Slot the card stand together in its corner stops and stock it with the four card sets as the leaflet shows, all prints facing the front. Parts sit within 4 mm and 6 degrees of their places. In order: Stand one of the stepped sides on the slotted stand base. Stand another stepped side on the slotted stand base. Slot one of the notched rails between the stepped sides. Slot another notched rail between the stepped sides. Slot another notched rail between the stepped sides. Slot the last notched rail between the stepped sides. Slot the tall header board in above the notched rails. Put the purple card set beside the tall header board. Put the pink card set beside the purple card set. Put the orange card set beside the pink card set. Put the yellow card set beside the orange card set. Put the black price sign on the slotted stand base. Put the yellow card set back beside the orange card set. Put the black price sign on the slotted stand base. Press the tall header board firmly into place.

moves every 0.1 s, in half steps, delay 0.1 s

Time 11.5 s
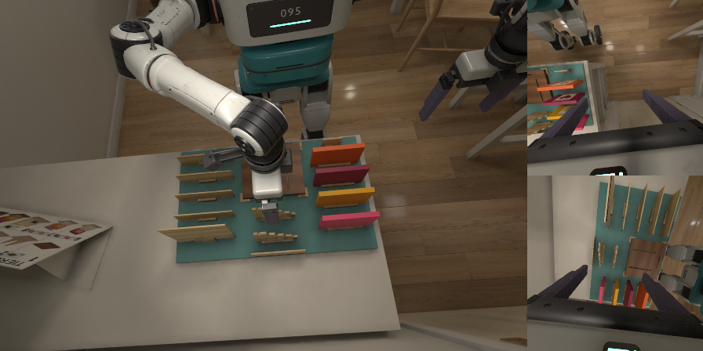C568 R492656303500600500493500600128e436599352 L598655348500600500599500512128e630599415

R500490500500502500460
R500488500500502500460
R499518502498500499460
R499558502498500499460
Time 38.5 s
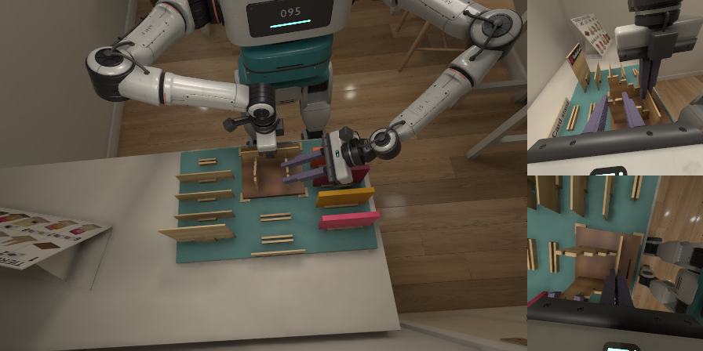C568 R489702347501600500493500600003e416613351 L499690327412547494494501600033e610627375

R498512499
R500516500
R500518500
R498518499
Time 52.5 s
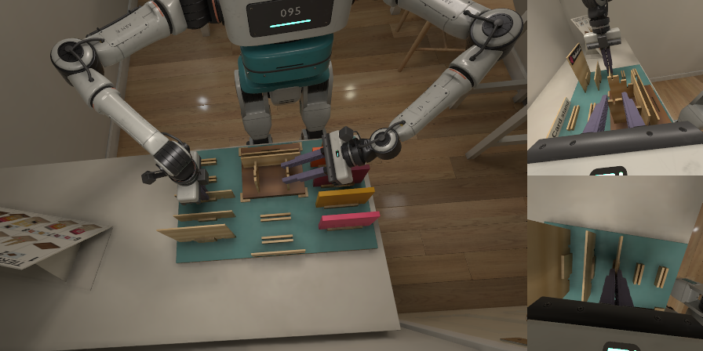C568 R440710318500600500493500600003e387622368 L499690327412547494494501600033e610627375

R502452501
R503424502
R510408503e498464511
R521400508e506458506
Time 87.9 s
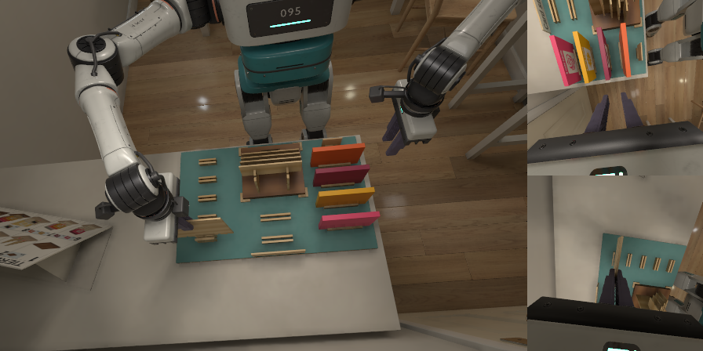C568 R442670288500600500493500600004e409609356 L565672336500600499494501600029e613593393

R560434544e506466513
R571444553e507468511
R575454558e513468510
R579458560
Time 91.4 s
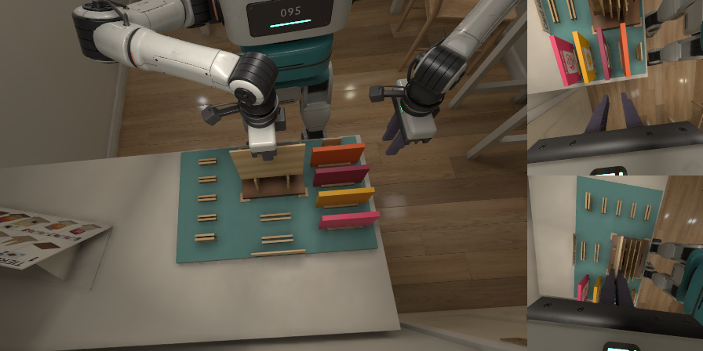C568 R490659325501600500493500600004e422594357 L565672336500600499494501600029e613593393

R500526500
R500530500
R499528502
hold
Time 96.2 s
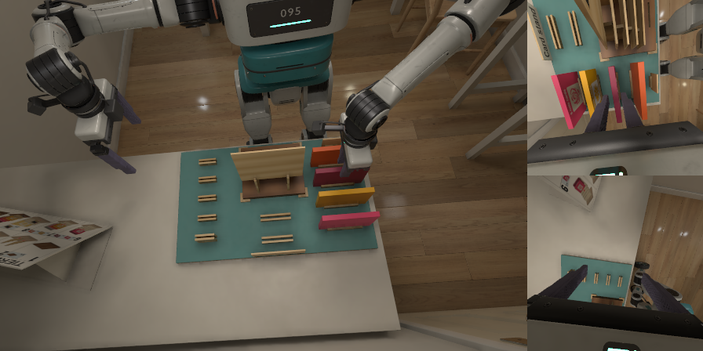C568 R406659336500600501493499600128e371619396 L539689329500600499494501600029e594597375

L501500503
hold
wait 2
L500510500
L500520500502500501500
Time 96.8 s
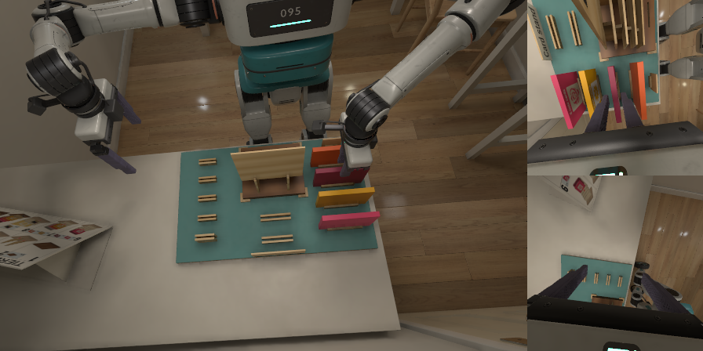C568 R406659336500600501493499600128e371619396 L539689329500600499494501600029e594597375

L501524503
L501518503
L499510502
hold
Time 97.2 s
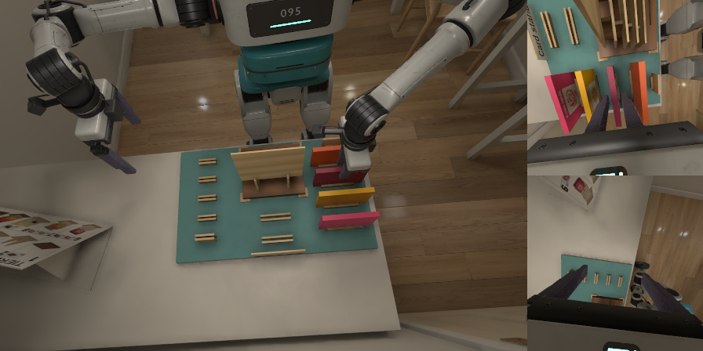C568 R406659336500600501493499600128e371619396 L539694330500600500494500600029e594599374

hold
L500500500501500498480
hold
L500500500500500500500
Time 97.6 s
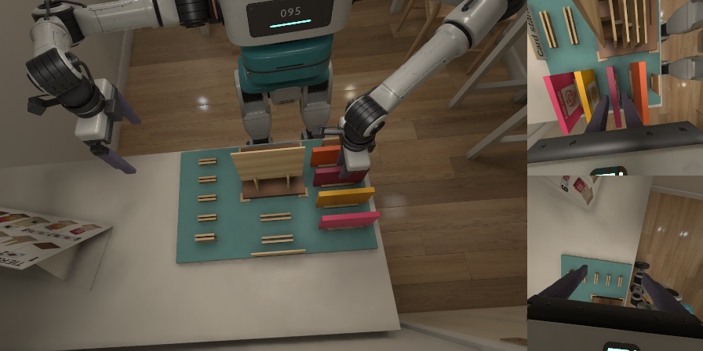C568 R406659336500600501493499600128e371619396 L539694330500600500494500600029e594599373

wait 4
L500500500500500500495
hold
hold
L500480500
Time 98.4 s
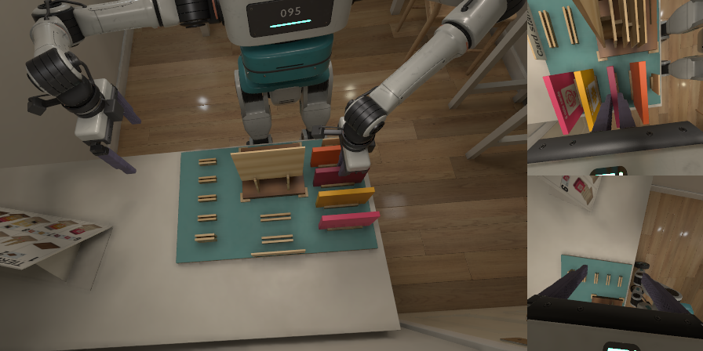C568 R406659336500600501493499600128e371619396 L539694330500600500493500600013e594599373

L500456500
L499430502
L500414504e502460524
L499404513498500499500e502454532
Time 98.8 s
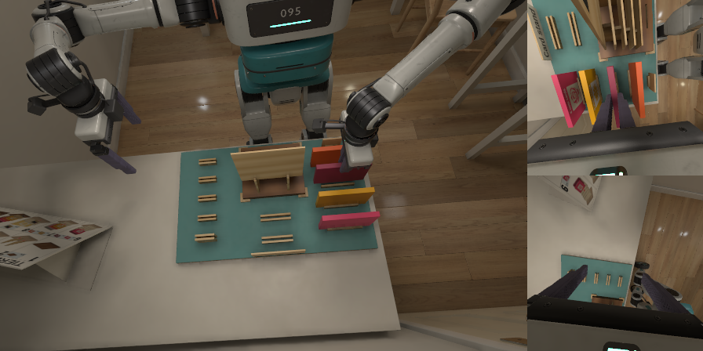C568 R406659336500600501493499600128e371619396 L539685330500600500494500600013e595596376

L498406524496500500500e507456536
L489418535496500500500e506458538
L479430541494500499500
L454438536494500499500
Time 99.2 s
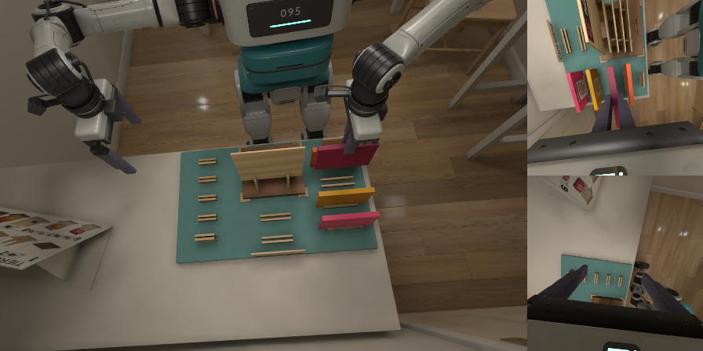C568 R406659336500600501493499600128e371619396 L538666334500600497494503600013e596586383

L430444524494500499500
L417452512496500500500
L409460505495500501500
L406464498495500501500e422480491
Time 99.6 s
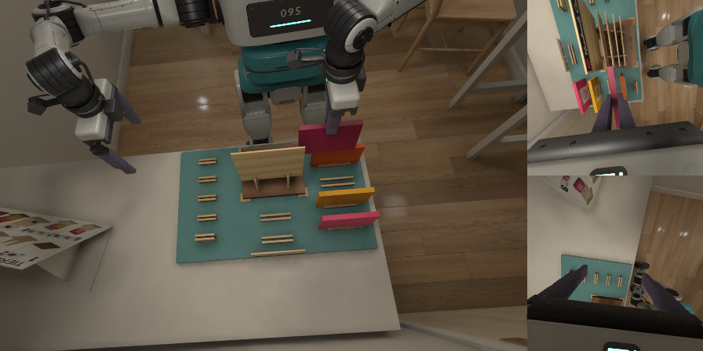C568 R406659336500600501493499600128e371619396 L525653340501600493494507600013e587579385

L404468495496500500500e414484492
L402476489496500500500e411494490
L405486484495500501500e414504489
L423504478e427514485
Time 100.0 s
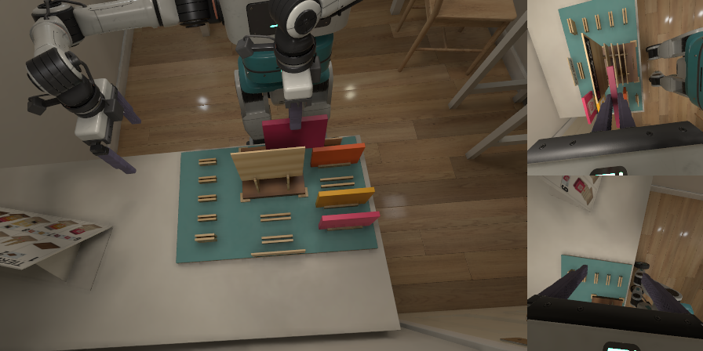C568 R406659336500600501493499600128e371619396 L504646339502599489494511599013e568576383

L441520475
L467530474
L486532476497500501500
L498522483
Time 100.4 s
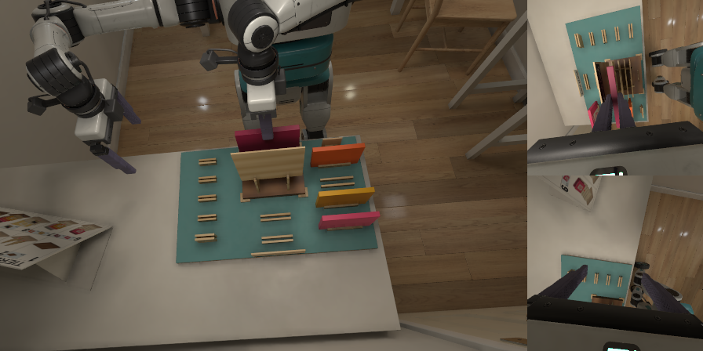C568 R406659336500600501493499600128e371619396 L490650334501599488493512599013e555580379

L502508489
L501500494
hold
hold
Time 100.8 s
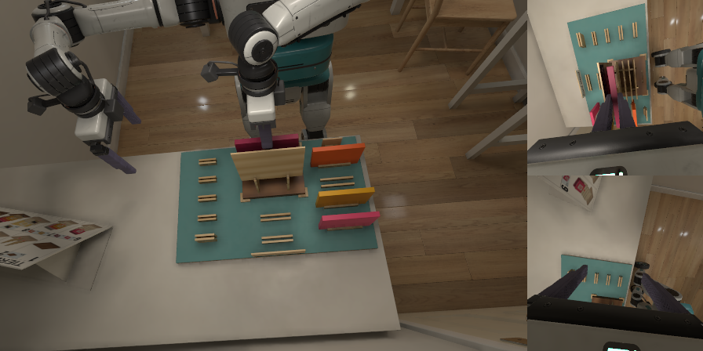C568 R406659336500600501493499600128e371619396 L490652331501599487493513599013e554582378

hold
L500508500
L500516500
L501518498
L501516498
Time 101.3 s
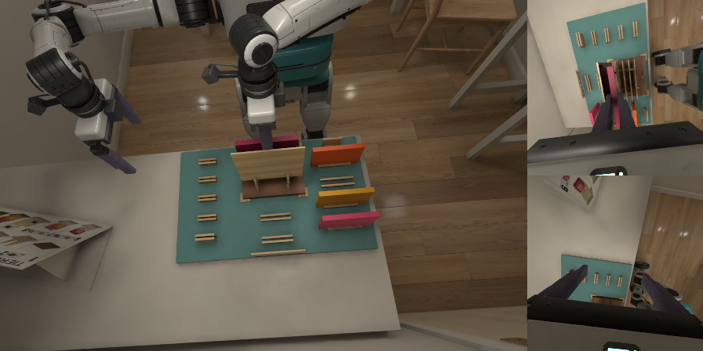C568 R406659336500600501493499600128e371619396 L490654331501599487493513599013e554582377

L500516500
L500516500
L500514500
L501514498
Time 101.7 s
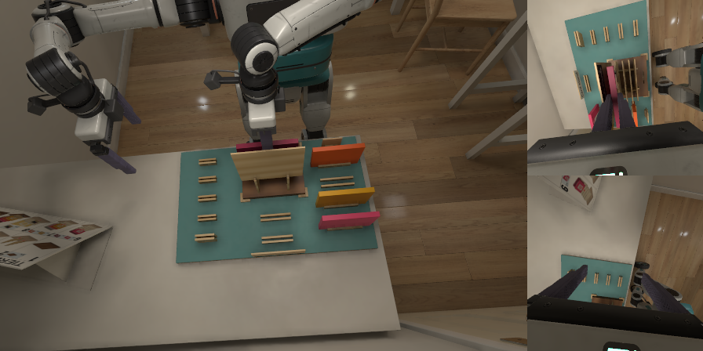C568 R406659336500600501493499600128e371619396 L490658331501599487493513599013e555584376

L501514498
L501514498
L501512498
L500512500
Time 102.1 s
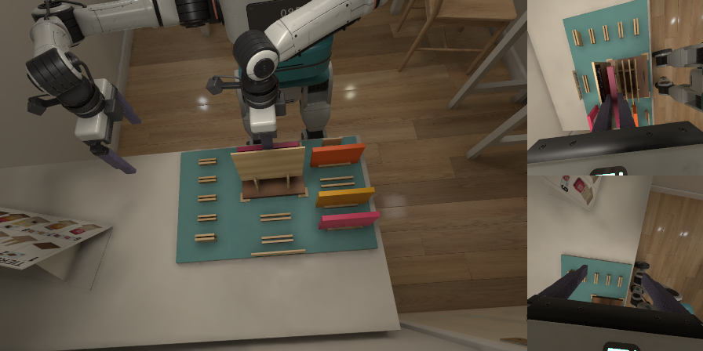C568 R406659336500600501493499600128e371619396 L490661331501599487493513599013e555585376

L500512500
L500510500
L500506500
hold
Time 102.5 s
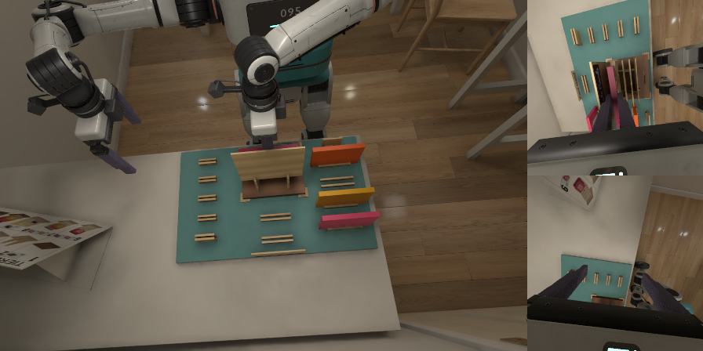C568 R406659336500600501493499600128e371619396 L490664331501599487493513599013e555585375

hold
L500502500500500500510
L500502500500500500504
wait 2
L499488502
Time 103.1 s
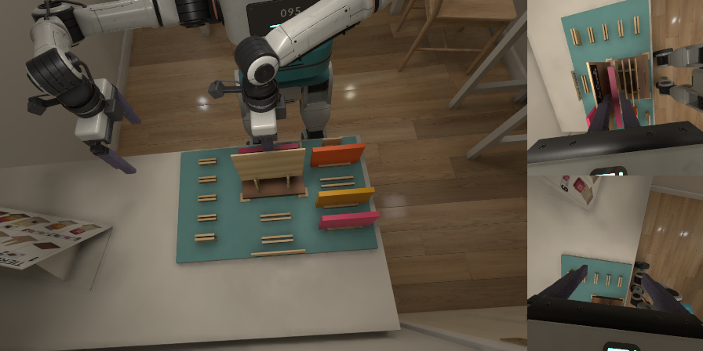C568 R406659336500600501493499600128e371619396 L490664331501599487493513599017e555585375

L500466504
L502436504
L509412505e500472523
L520412498503500499500e504474521
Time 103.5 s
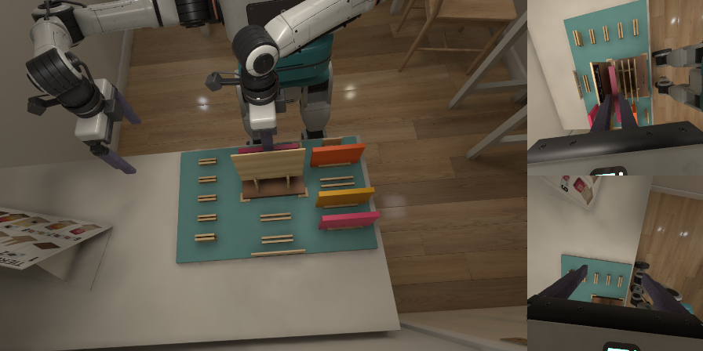C568 R406659336500600501493499600128e371619396 L491656331501599487493513599017e555583377

L534432485e513488510
L550468469504500500504e525502496
L568504454506500501500
L576532445507500500505
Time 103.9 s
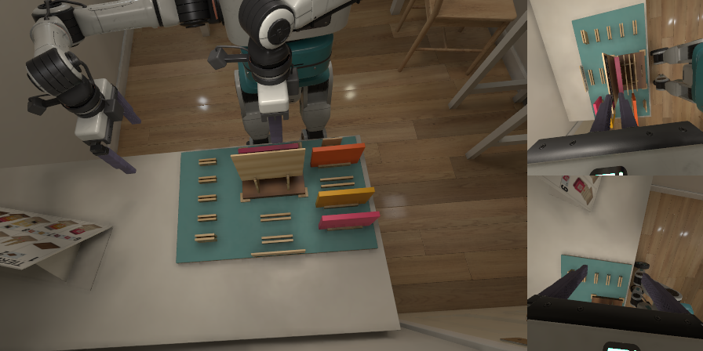C568 R406659336500600501493499600128e371619396 L498642328501599489493511599017e558580379

L578546441505500499500
R500500500 L578550441504500500500
L578550441504500500500
L578556441504500500504
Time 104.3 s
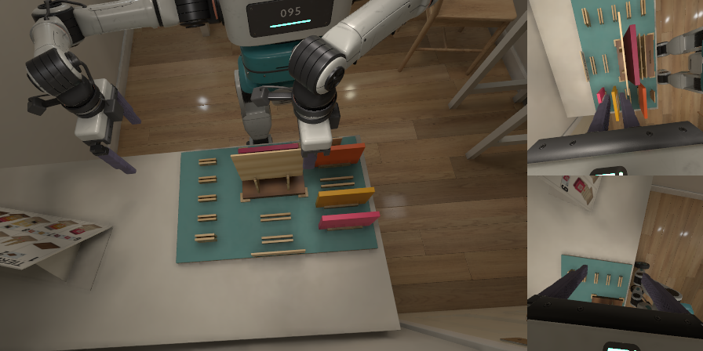C568 R406659336500600501493499600128e371619396 L515651316500600494493506600022e568587373

L573560443504500500500
L570566448504500500500
L562574453503500499500
L555582458503500499500
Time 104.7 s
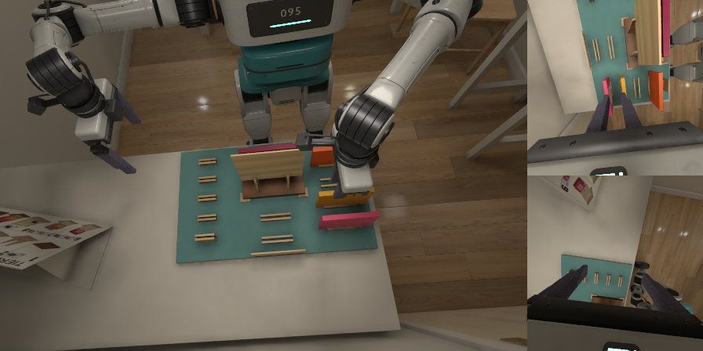C568 R406659336500600501493499600128e371619396 L531664304499600498494502600026e573598368

L542588467503500499500e502548480
L529584478
L513566489
L505542496
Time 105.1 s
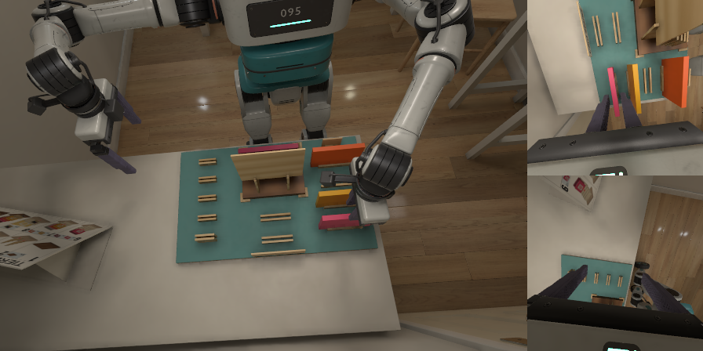C568 R406659336500600501493499600128e371619396 L541682297500600500494500600026e575608363

L501522498
hold
L500502500
hold
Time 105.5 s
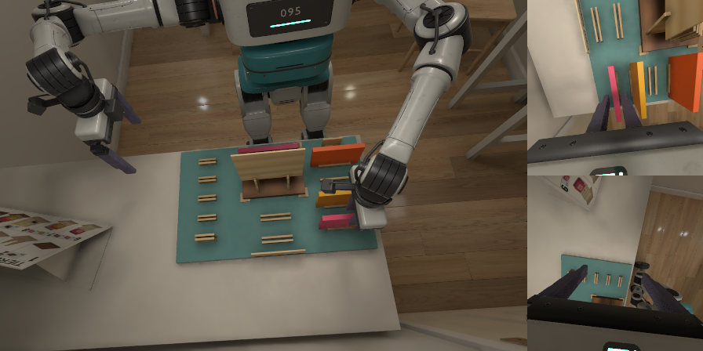C568 R406659336500600501493499600128e371619396 L542689296500600500494500600026e575611363

hold
L500510500
L500522500
L500528500
L499522502
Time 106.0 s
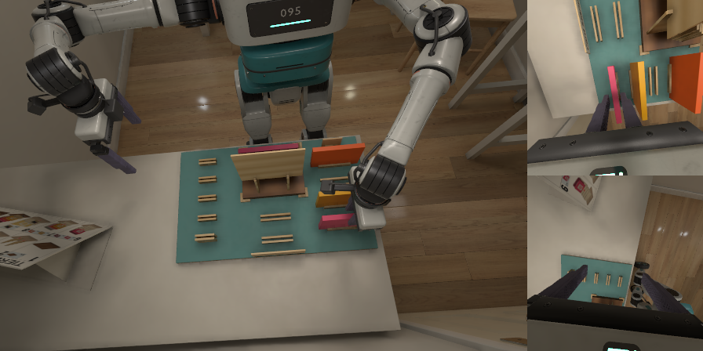C568 R406659336500600501493499600128e371619396 L541691296500600500493500600026e576612362

L499512502
hold
hold
L500500500500500500483
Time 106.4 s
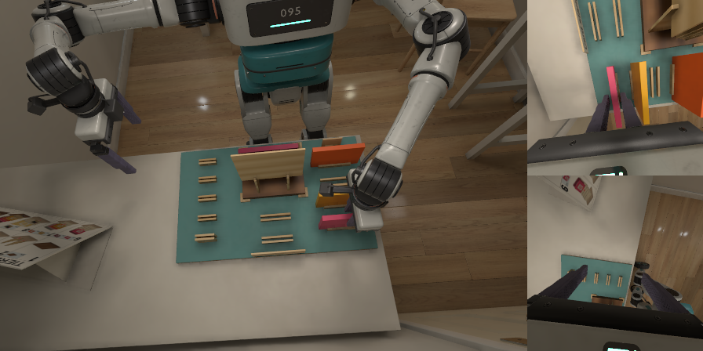C568 R406659336500600501493499600128e371619396 L541694296500600500493500600026e576614362

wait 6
L500500500500500500495
hold
hold
L500476500
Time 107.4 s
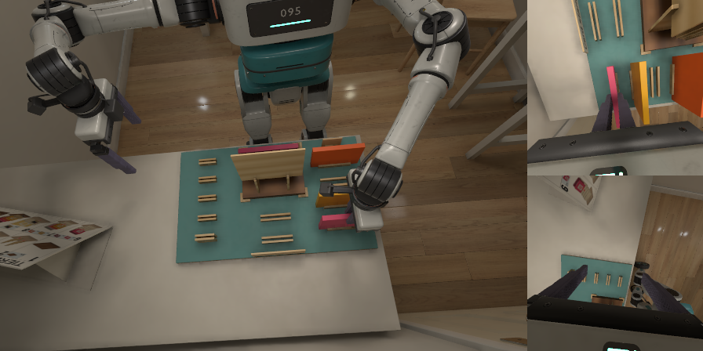C568 R406659336500600501493499600128e371619396 L541694296500600500493500600013e576614362

L500450500
L501420503
L498404511
L498396524
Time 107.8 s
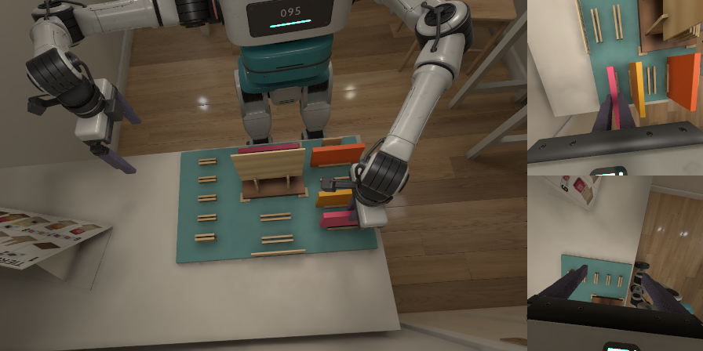C568 R406659336500600501493499600128e371619396 L541684297500600500494500600013e576609363

L496402542e515436530
L498414563
L496430581
L491450594
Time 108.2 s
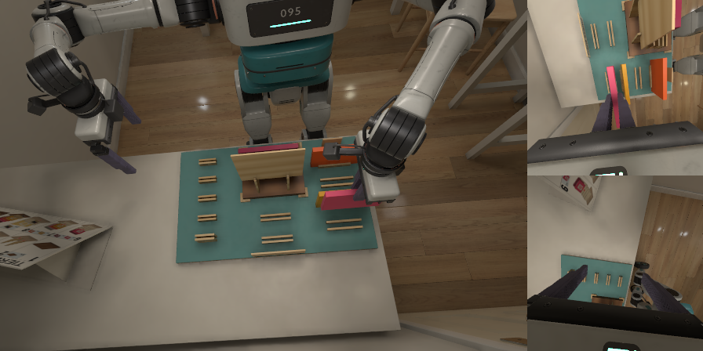C568 R406659336500600501493499600128e371619396 L541663305500600499493501600013e580596370

L486464603
L474472603e533458547
L461476598e512460539
L439480585
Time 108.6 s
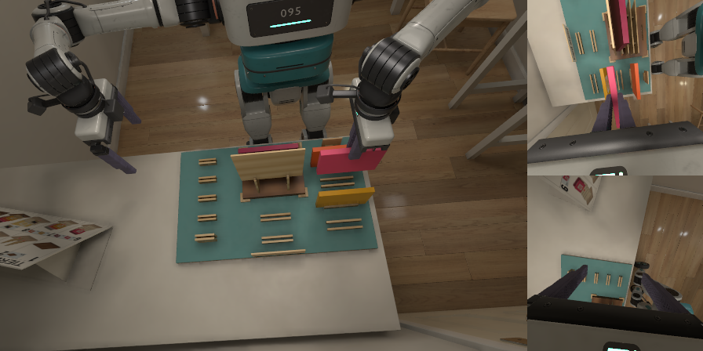C568 R407659336500600501493499600128e371619396 L537654327500600499494501600013e590585381

L418482568
L404488546
L394492524
L390498505e408496479
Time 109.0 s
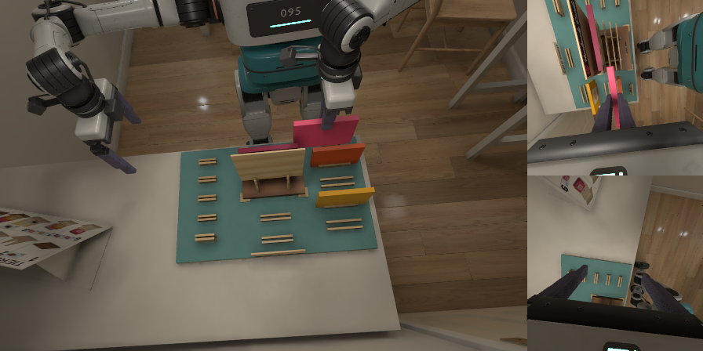C568 R406659336500600501493499600128e371619396 L521650342501600499493501600013e583579384

L391504492e401504479
L399514483e405518477
L412526476e416528477
L443534474e445528479
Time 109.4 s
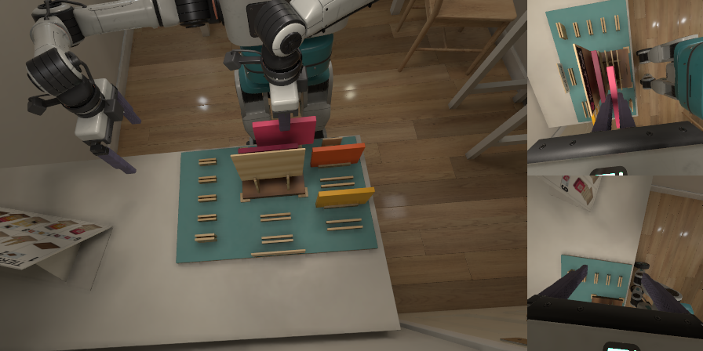C568 R406659336500600501493499600128e371619396 L498651341501600500493500600013e562580379

L473534475e472522484
L494522478
L501508482
L502500485
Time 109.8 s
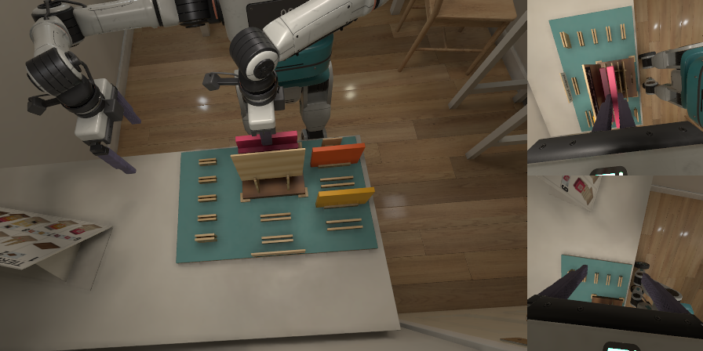C568 R406659336500600501493499600128e371619396 L490657336500600500493500600013e554586375

L502498489
L501500494
L500500496
hold
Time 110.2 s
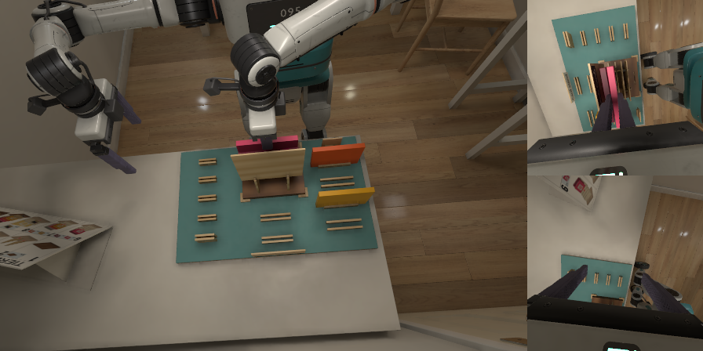C568 R406659336500600501493499600128e371619396 L490657333500600500493500600013e553587374

hold
hold
hold
hold
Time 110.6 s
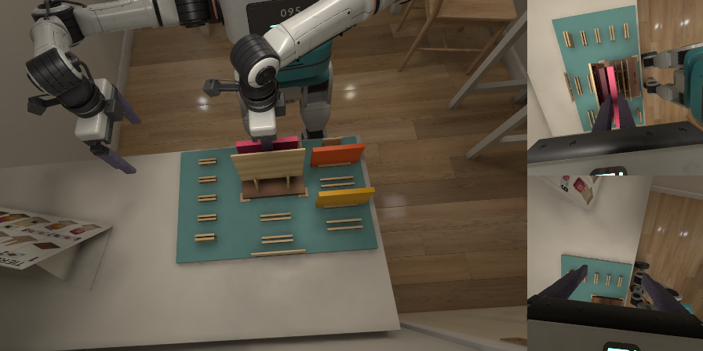C568 R406659336500600501493499600128e371619396 L490657333500600500494500600013e553587374

hold
L501504503496500500500
L501510510491500499500
L502512513491500499500
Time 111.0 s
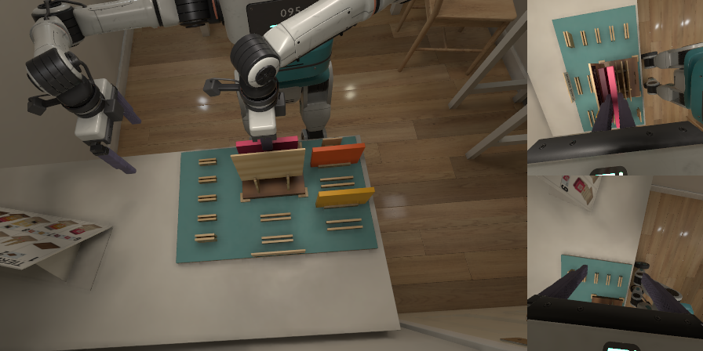C568 R406659336500600501493499600128e371619396 L490658333500600499493501600013e553586374

L500512512494500499500
L501512505496500500500
L500512500
L500512500
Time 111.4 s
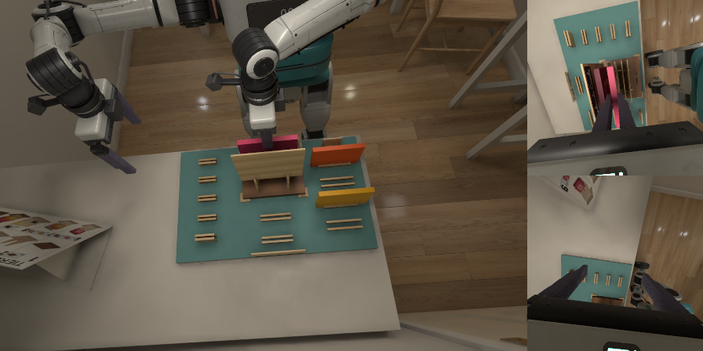C568 R406659336500600501493499600128e371619396 L490661335501600493494507600013e555584376

L499514502
L500514500
L500514500
L500514500
